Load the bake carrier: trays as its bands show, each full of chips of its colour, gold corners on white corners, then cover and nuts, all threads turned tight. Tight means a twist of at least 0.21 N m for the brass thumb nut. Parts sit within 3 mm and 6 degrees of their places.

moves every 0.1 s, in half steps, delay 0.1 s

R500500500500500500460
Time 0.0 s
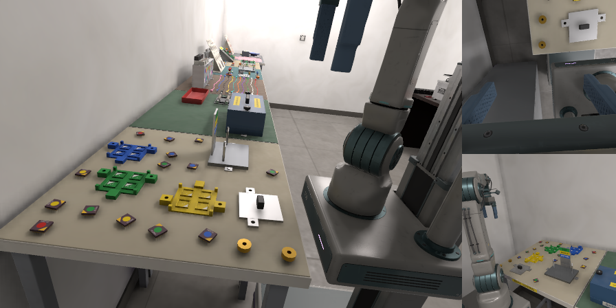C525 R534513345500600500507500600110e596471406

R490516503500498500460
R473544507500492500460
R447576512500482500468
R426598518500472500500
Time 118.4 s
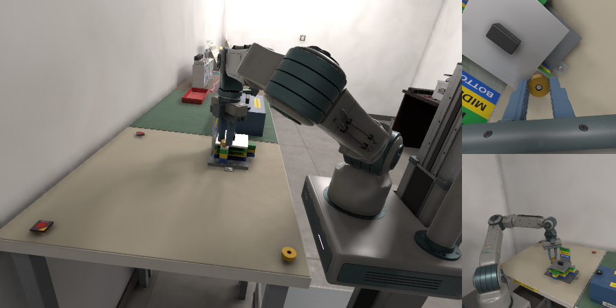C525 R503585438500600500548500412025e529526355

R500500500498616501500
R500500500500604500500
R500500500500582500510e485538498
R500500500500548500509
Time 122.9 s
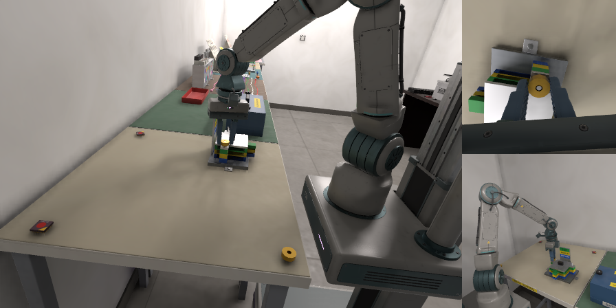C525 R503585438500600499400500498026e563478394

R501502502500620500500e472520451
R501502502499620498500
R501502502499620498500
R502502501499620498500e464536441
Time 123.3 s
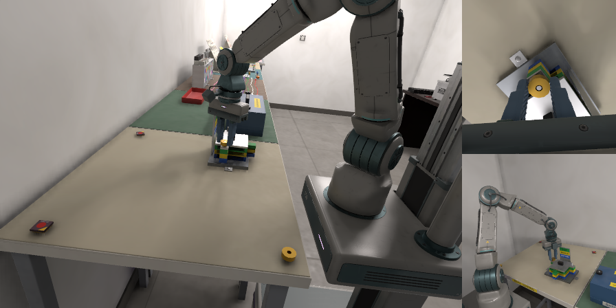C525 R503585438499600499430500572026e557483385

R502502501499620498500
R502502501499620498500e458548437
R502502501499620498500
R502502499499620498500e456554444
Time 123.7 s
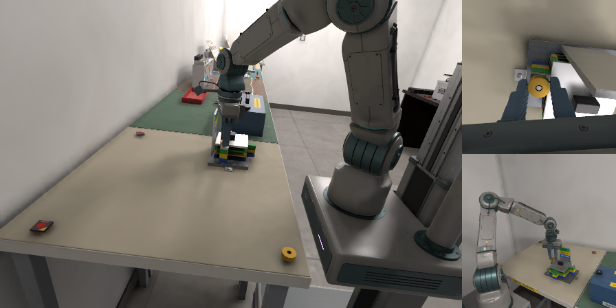C525 R503585438499600499506501600026e550491373

R502502499499620498500
R502502499499620498500e456560452
R502502499499620498500
R502502499499620498500e458566460
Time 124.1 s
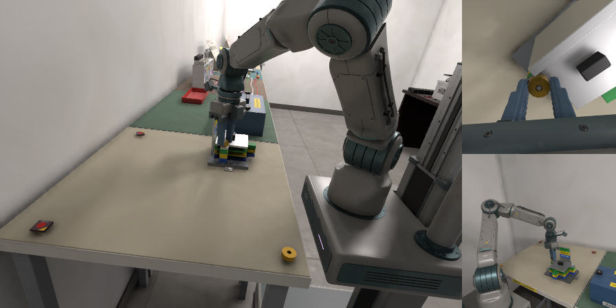C525 R503585438499600499570501571026e544499366

R502502499500618500500
R502502499500618500500e463566469
R502502499500620500500
R502502499499620498500e465564478
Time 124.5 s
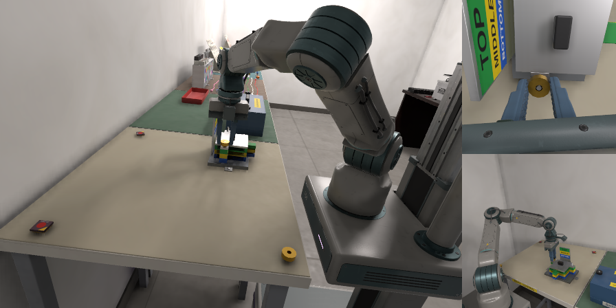C525 R503585438499600500599501487026e535515358

R502502499499620498500
R502502499498620501500e467562486
R502502499498620501500
R500502500498618501500e471558493
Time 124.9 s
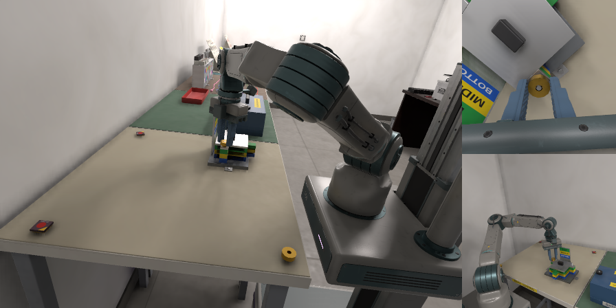C525 R503585438499600500565500424026e530523355

R500502500499616498500
R500502500499604498500e479550497
R500502500498584501510
R500502500500550500508
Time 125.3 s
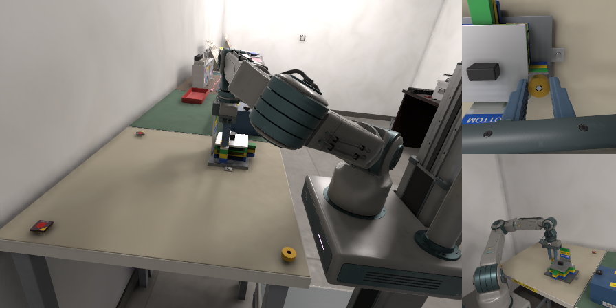C525 R503585438500600500486500401027e525536354

R502500499500520500500
hold
R500500500
hold
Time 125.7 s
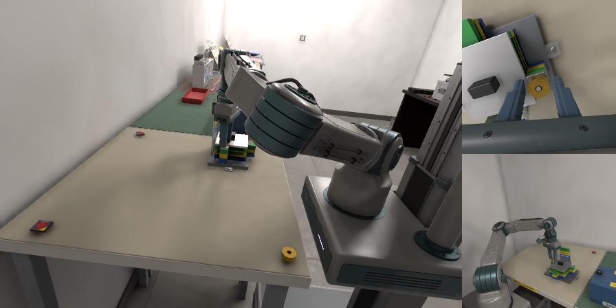C525 R504585438500600500471500404034e524536354

hold
hold
hold
Re515464500
Re535422505
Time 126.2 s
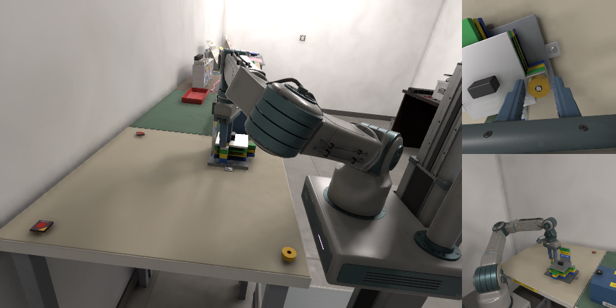C525 R503586438500600500471500404034e525535354

R502500499e549396512
Re551398519
Re553402527
Re553406535
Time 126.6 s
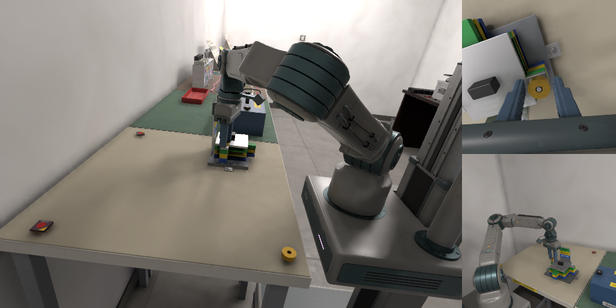C525 R503586438500600500471500404034e535514358

Re553410544
R500500500e553416550
R502500499499500498500e552424554
R502500499e549432559
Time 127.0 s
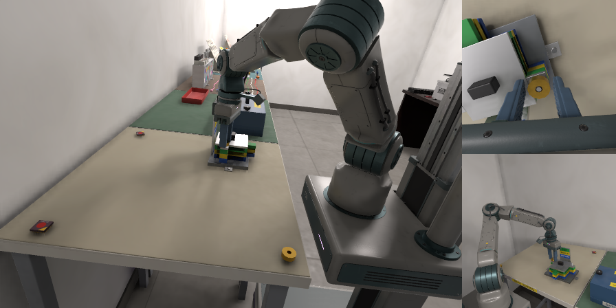C525 R503586438499600500471500404034e543501364

R500500500e548438562
Re546444562
Re544450563
Re542458563
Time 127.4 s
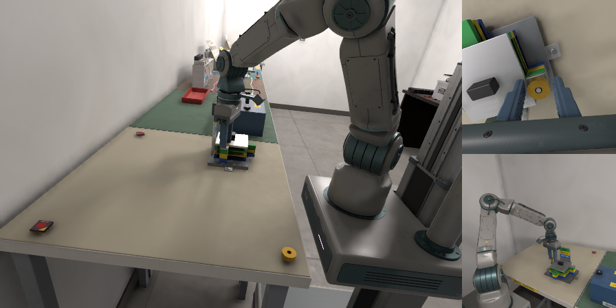C525 R503586438500600500471500404034e554486380

Re537464562
Re535470561
R500500500e532474558
Re529480552
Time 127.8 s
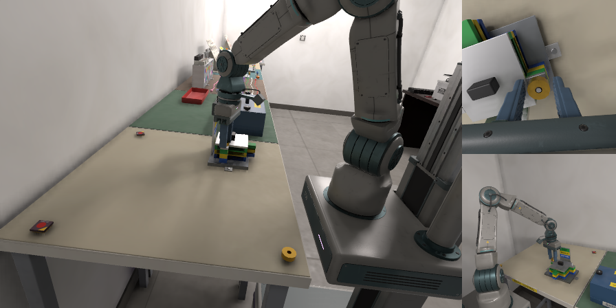C525 R503586438500600500471500404034e561480392

hold
hold
R499500498
hold
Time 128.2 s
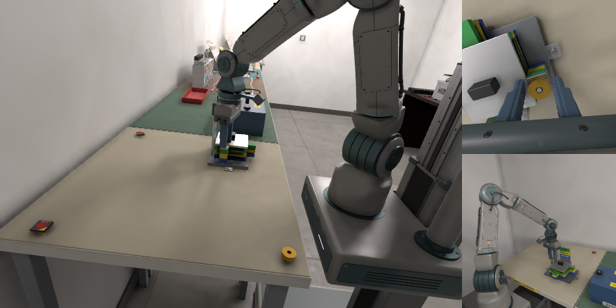C525 R503586438500600500471500404034e563478396

hold
R500482500501500502500
R501464498501496502506
R511450470501476502500
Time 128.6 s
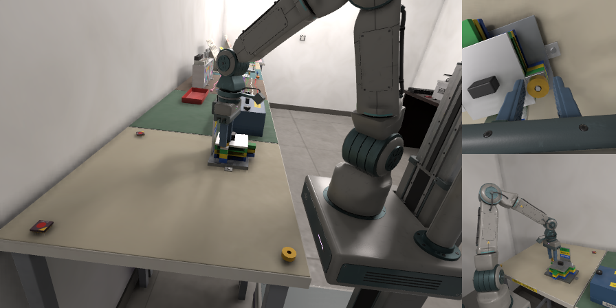C525 R503583438499600500471500404035e564478396

R521452439500450500500
R531458415500426500500
R532466413500410500500
R533476408499402498500
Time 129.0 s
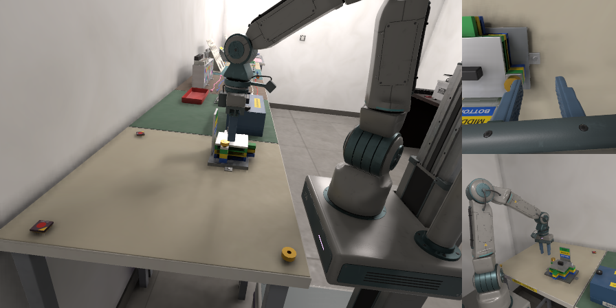C525 R509574424498600500517500401040e585472406

R533482406499400498500
R534490404500402500500
R535494406500402500500
R535500406499402498500
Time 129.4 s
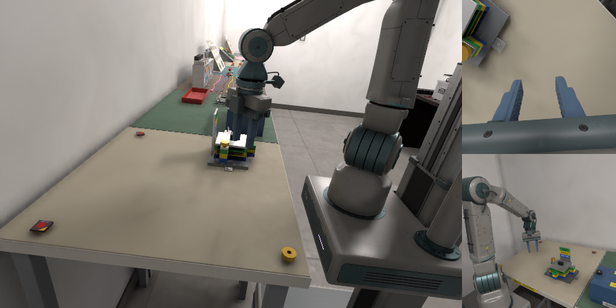C525 R516571405499600500576501434040e594471416

R533504406499402498500
R533510406499402498500
R535514408500402500500
R533518406498402501500
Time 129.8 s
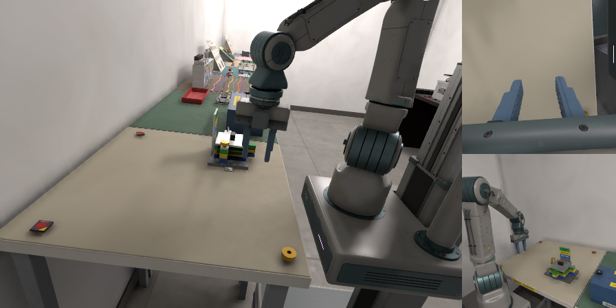C525 R523573386499600501600501497040e595472416

R533522408498402501500
R532530411499402498500
R532536413500402500500
R531542415500402500500
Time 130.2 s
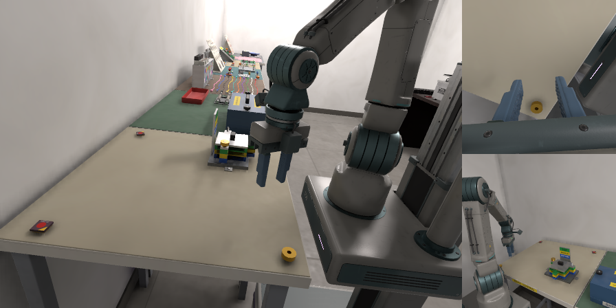C525 R529577370500600500584500554040e593471412

R530546417500402500500
R527556422500404500500
R524562429500410500500e483510413
R520562445498430501500e486512419
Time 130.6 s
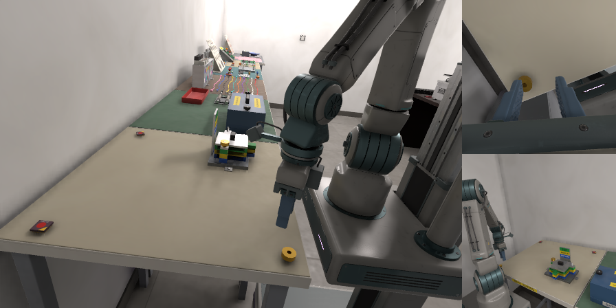C525 R536589352499600501525500597040e588472394

R514552459498454501500
R507532480498478501500
hold
R500500500
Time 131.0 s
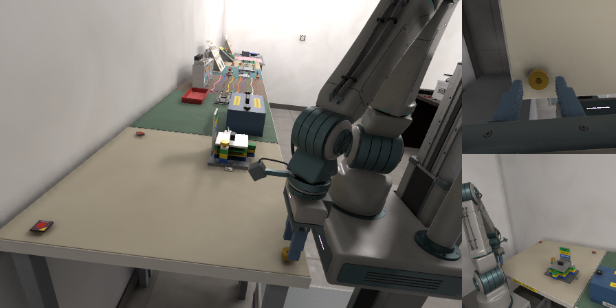C525 R538597347499600500504500600040e587474385

hold
hold
R500512500
R500524500
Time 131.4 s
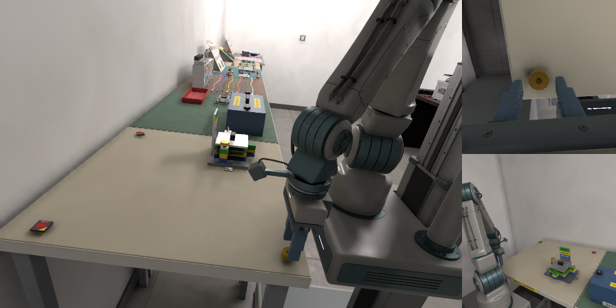C525 R538597347499600499504501600040e586474384

R500524500
R500514500500500500480
R501506502
hold
